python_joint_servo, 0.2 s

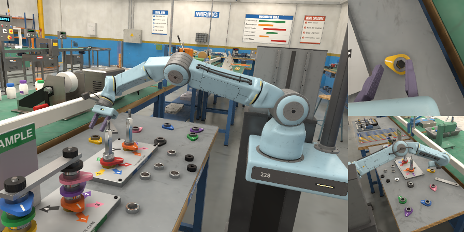R joints 80 71 -32 50 49 88 46, 162 -720 57, 63 -14 -77, -22 -98 -1, 46. Torso joints 495. Camera 1038 -144 404, -93 -26 -27, -28 96 6
arm.servo_j([1.396, 1.239, -0.555, 0.879, 0.855, 1.540, 0.797])
arm.gripper.move(0.046)
torso.move(0.495)

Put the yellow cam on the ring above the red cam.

arm.servo_j([1.401, 1.257, -0.551, 0.858, 0.866, 1.530, 0.799])
